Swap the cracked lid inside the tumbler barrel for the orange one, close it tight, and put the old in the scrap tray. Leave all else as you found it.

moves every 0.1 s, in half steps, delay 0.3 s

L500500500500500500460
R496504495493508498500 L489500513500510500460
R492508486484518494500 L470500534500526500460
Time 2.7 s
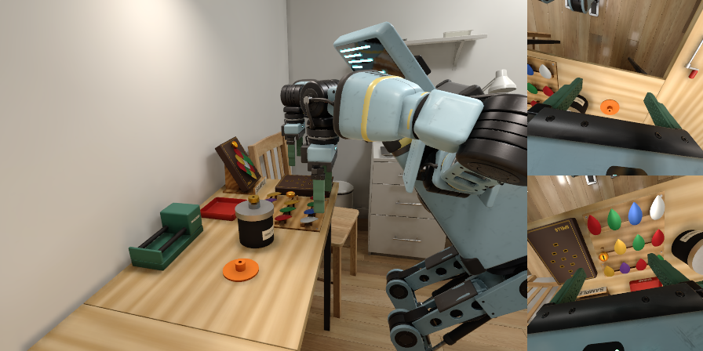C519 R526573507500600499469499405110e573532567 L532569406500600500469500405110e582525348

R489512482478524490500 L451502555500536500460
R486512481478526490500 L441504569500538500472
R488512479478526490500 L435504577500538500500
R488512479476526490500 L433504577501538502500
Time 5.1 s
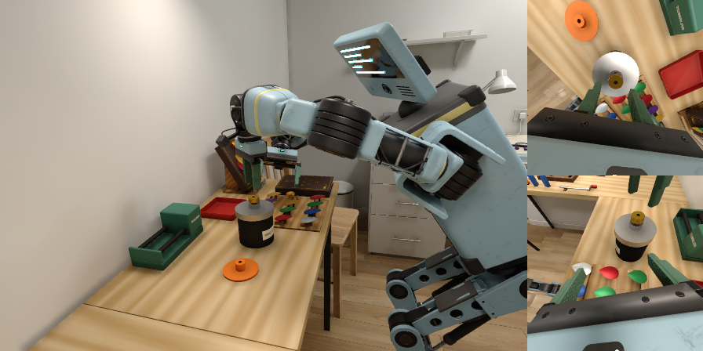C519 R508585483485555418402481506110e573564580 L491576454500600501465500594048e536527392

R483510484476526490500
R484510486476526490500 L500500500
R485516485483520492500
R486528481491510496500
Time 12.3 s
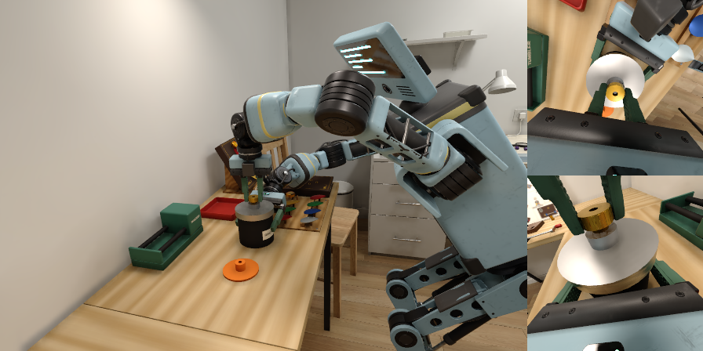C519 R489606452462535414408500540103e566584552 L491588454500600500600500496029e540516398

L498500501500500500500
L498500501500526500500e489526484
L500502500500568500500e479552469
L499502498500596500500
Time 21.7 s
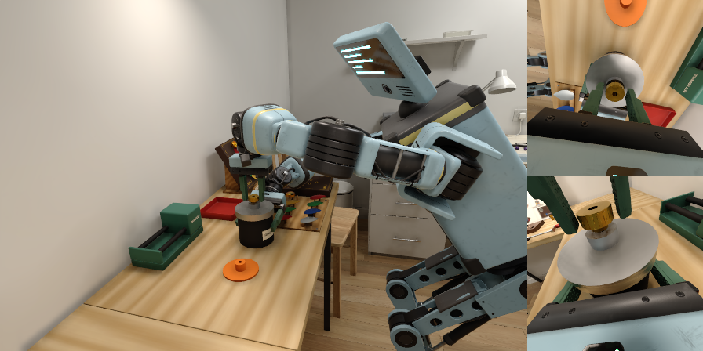C519 R489606452462535414408500540103e566584552 L491587455500600500409500541040e533536390

L500500500500606500500
L500500500498606501500
L500500500498606501500
L500502500499606498500e496512501
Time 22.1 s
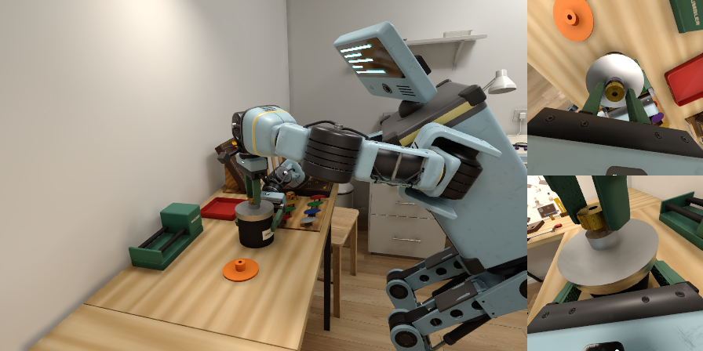C519 R489606452462535414408500540103e566584551 L491587455500600501468499595040e532538390

L498502501499600498500
L498500501500562500500
hold
L500500500500502500500
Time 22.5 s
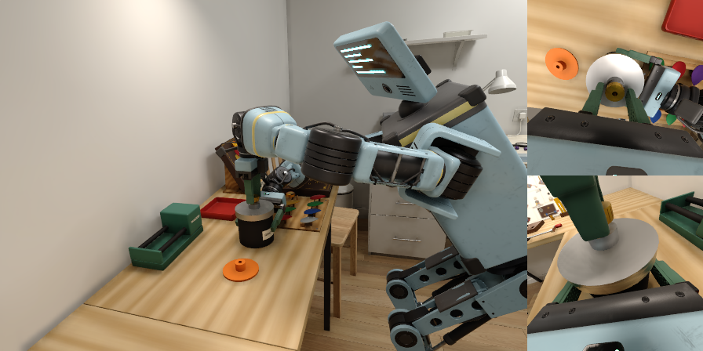C519 R489606452462535414408500540103e566584551 L491588455500600500546500589040e532539390

L500500500500500500460
hold
hold
hold
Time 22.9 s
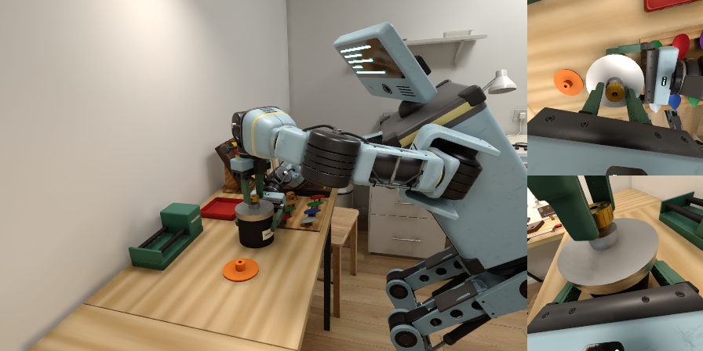C519 R489606452462535414408500540103e566584551 L491587455500600500568500573040e532540390

hold
hold
L500500500500456500500
L500500500500410500500e500500500
L500500500500394500500
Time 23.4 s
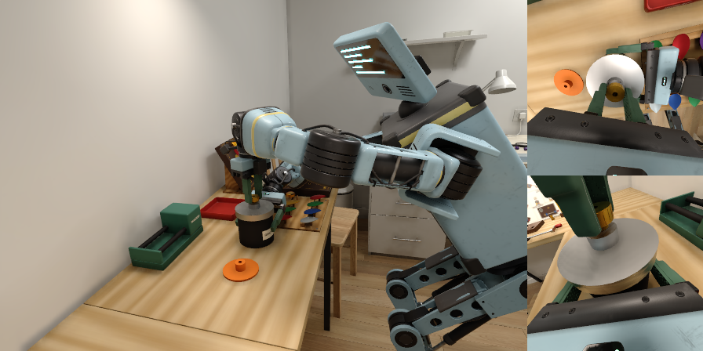C519 R489606452462535414408500540103e566584551 L491587455500600500568500573030e532540390

L500500500500394500500
L500500500500394500500
L500500500501394502500
L500500500501394502500e502494499
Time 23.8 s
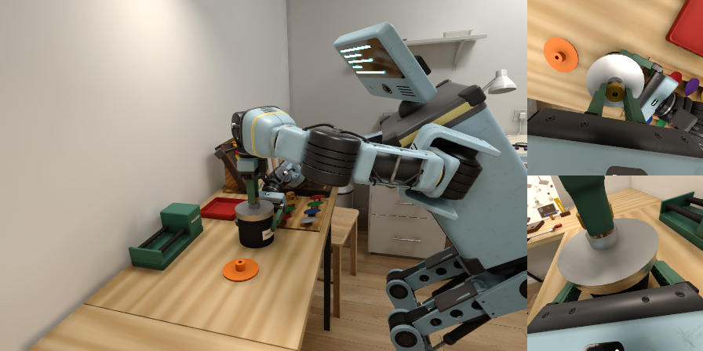C519 R489606452462535414408500540103e566584551 L491587455500600500511500599030e532539390

L500500500500392500500
L500500500502394499500
L501500502501394502500
L500500500500392500500e502492501
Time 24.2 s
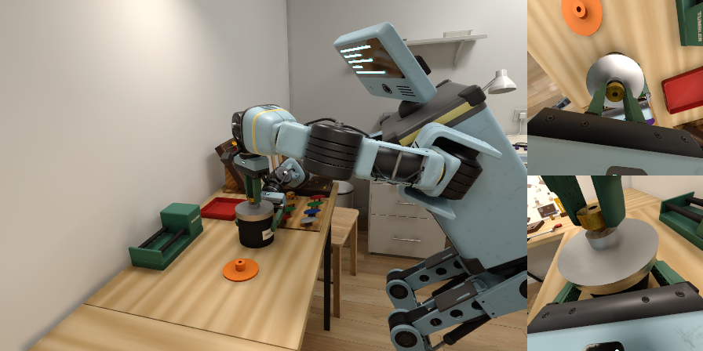C519 R489606452462535414408500540103e566584551 L491587455500600500436500577030e533537390

L500500500502392499500
L500500500501394502500
L500500500501394502500
L500500500501394502500e502490501
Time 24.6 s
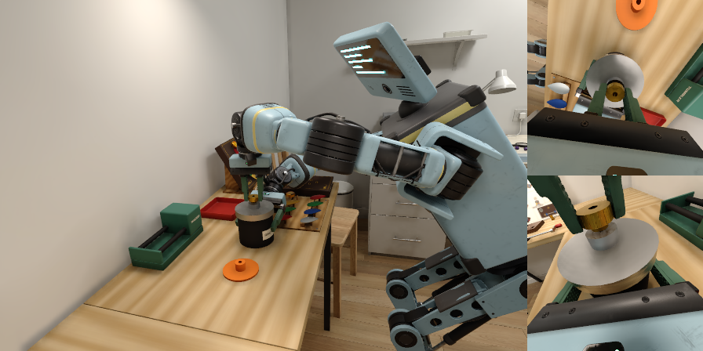C519 R489606452462535414408500540103e566584551 L491587455500600500400500506030e533534391

L500500500500394500500
L500500500500394500500
L500500500501394502500
L500500500500394500500
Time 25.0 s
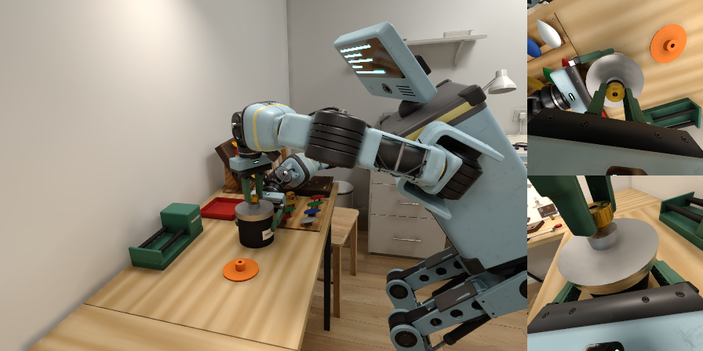C519 R489606452462535414408500540103e566584551 L491587455500600500427500432030e534531391

L500500500500394500500e504490505
L500500500500392500500
L500500500500392500500
L500500500500394500500
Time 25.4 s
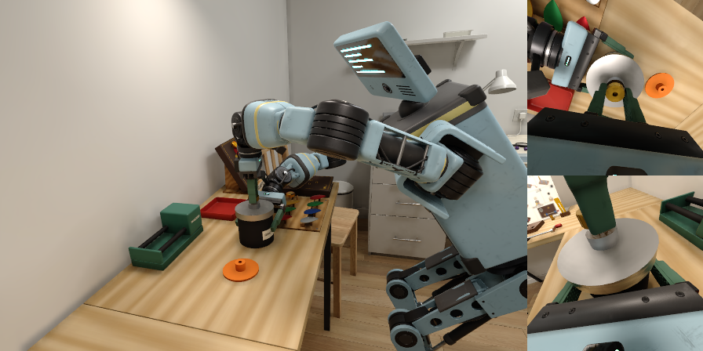C519 R489606452462535414408500540103e566584551 L491587455500600500499500400030e535528392

L500500500500394500500
L500500500500394500500e505486505
L500500500500392500500
L500500500500394500500
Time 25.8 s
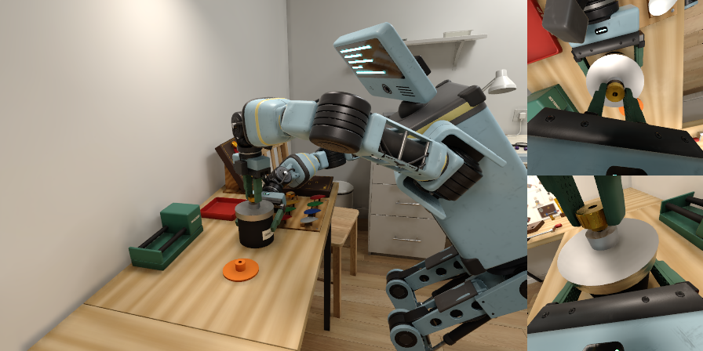C519 R489606452462535414408500540103e566584552 L491587455500600500572500431030e537524393

L500500500501402502510
L500500500501438502500
L500500500500478500500
hold
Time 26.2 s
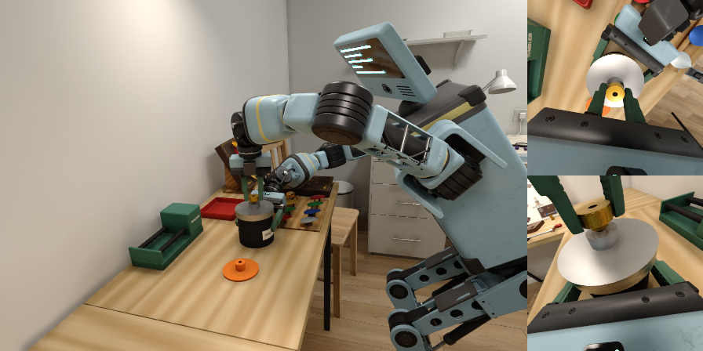C519 R489606452462535414408500540103e566584551 L491587455500600500600500504032e538521395

L498500501500508500500e495510495
L498500501500546500500e487530485
L500502500500586500500
L500502500500604500500
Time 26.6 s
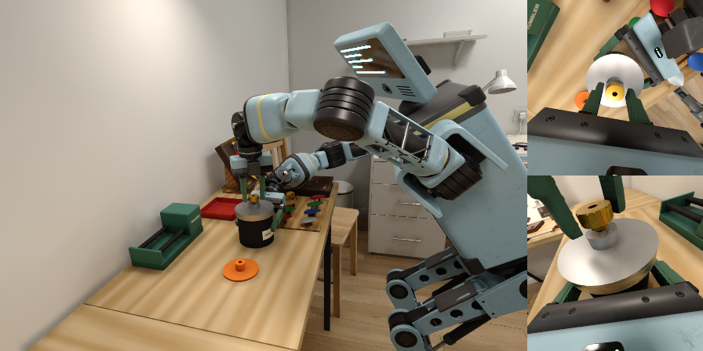C519 R489606452462535414408500540103e566584551 L491587455500600500598500522040e539519396

L500498500500606500500
L500500500500606500500e491522492
L500502500498606501500
L498502501498606501500
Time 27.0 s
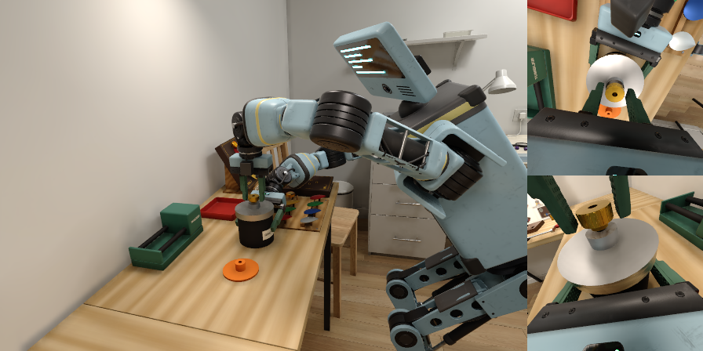C519 R489606452462535414408500540103e566584551 L491587455500600500591500459040e537524393

L498500501499606498500
L500500500499606498500e493520496
L500500500500606500500
L500500500500608500500
